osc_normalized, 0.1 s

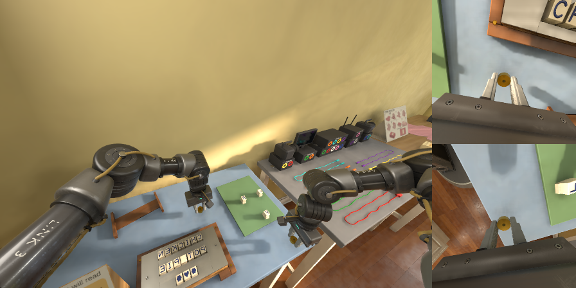R 352 -373 44, 0 0 -100, 100 6 0, 27. L 553 -21 44, 0 0 -100, -21 98 0, 27. Base. Camera 139 -18 665, 83 -16 -54, -19 -98 0

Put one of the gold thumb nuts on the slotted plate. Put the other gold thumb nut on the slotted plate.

[0.012, 0.072, 0.076, 0.002, -0.002, 0.008, 1.00, -0.053, 0.043, 0.076, 0.001, -0.001, 0.014, 1.00, 0.000, 0.000, 0.000]
